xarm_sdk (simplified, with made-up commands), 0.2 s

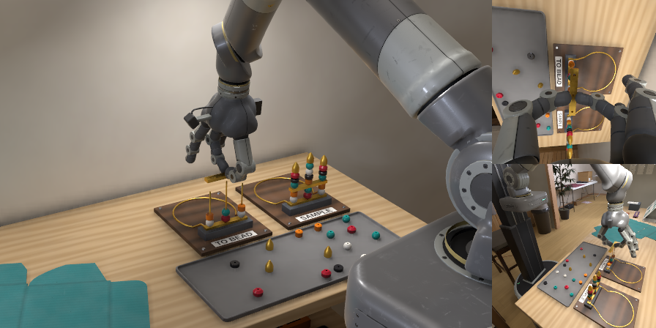R 716 -123 145, 10 -2 -99, 99 -14 10, 5, tips 0 -17 158, 30 95 176, 0 12 160, -30 95 176. Camera -307 724 782, 68 -60 -42, -65 -76 3
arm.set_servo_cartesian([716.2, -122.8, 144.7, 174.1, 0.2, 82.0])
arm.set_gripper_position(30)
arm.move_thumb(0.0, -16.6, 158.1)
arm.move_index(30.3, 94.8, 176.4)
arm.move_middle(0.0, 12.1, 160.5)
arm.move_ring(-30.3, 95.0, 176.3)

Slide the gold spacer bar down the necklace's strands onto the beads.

arm.set_servo_cartesian([717.1, -123.4, 142.6, 174.0, 0.2, 82.2])
arm.set_gripper_position(0)
arm.move_thumb(0.0, -12.5, 155.8)
arm.move_index(30.3, 94.7, 176.5)
arm.move_middle(0.0, 6.6, 158.1)
arm.move_ring(-30.3, 94.9, 176.3)
